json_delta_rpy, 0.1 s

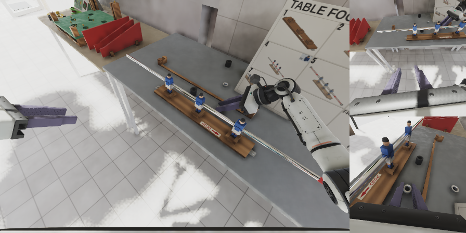R 612 -210 829, 35 61 -71, 87 -49 0, 27. L 433 330 988, 57 -40 -72, -57 -82 0, 46. Base. Head 0 52. Camera 145 0 1351, 62 0 -79, 0 -100 0

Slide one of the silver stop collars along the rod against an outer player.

{"right": {"position": {"x": -6.0, "y": -5.6, "z": 9.2}, "rotation": {"roll": 1.0, "pitch": 1.2, "yaw": -1.2}, "grip": 0.00}}
